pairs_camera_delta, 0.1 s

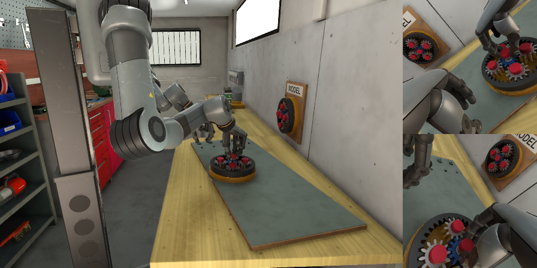R 119 75 903, 1 96 29, 72 -21 66, 18, tips 17 29 123, 25 65 125, 6 63 125, -14 42 56. L 4 22 1009, 2 96 29, -99 6 -14, 28, tips 17 -25 124, 25 -69 125, 6 -69 125, -13 -41 66. Base. Camera 1278, -2 -96 -29

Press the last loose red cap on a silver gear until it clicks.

R: position x=-1 y=+5 z=+1 grip=-15 thumb thumb_x=+2 thumb_y=+17 thumb_z=-5 index index_x=-1 index_y=-10 index_z=-3 middle middle_x=+0 middle_y=-7 middle_z=-3 ring ring_x=+0 ring_y=+0 ring_z=+0 | L: position x=+0 y=+0 z=+0 grip=+1 thumb thumb_x=+0 thumb_y=+0 thumb_z=+0 index index_x=+0 index_y=+0 index_z=+0 middle middle_x=+0 middle_y=+0 middle_z=+0 ring ring_x=+0 ring_y=+0 ring_z=+0 | base forward=+0 left=+0 turn_left=+0.0
